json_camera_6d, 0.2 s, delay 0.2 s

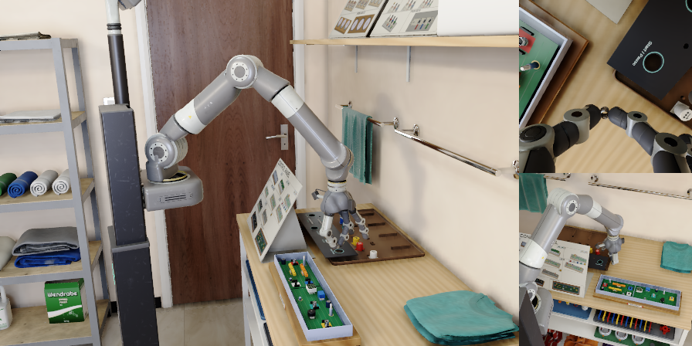R 252 220 1631, 5 97 26, 77 -20 61, 8, tips 0 -18 176, 30 102 172, 0 13 178, -30 103 172. Base. Camera 738, -4 -97 -26
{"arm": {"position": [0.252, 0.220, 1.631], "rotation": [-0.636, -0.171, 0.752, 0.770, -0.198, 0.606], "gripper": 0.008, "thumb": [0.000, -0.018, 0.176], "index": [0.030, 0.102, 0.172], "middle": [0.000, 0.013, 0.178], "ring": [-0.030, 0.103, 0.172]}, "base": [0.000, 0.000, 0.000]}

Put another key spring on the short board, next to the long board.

{"arm": {"position": [0.170, 0.244, 1.550], "rotation": [-0.706, -0.156, 0.691, 0.707, -0.209, 0.675], "gripper": 0.000, "thumb": [0.000, -0.014, 0.174], "index": [0.030, 0.103, 0.172], "middle": [0.000, 0.008, 0.176], "ring": [-0.030, 0.103, 0.172]}, "base": [0.000, 0.000, 0.000]}
